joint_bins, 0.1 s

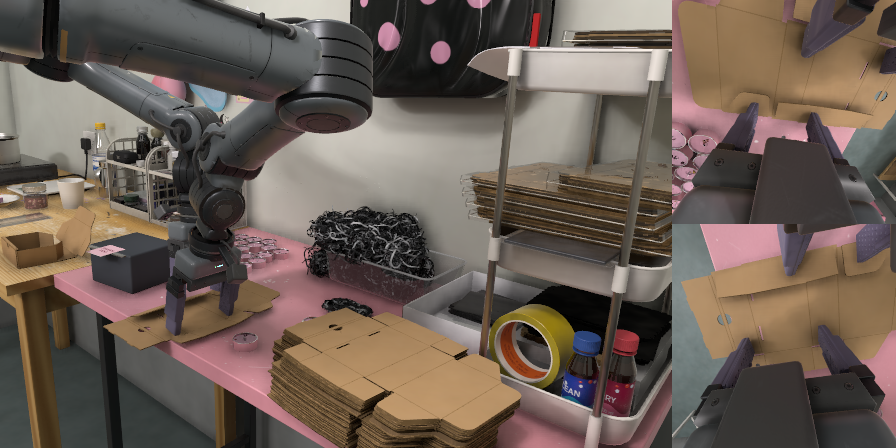R joints 79 26 -109 99 -54 -9 70, 422 -44 16, 0 24 -97, 100 -1 0, 93. L joints 85 13 -115 78 -61 7 67, 486 50 20, -9 -9 -99, -100 1 9, 70. Torso joints 463. Base. Camera -92 -762 415, 74 62 -27, 65 -76 3

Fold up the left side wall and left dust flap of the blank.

128 128 128 128 128 128 128 255 128 128 128 128 128 128 128 190 128 128 128 128
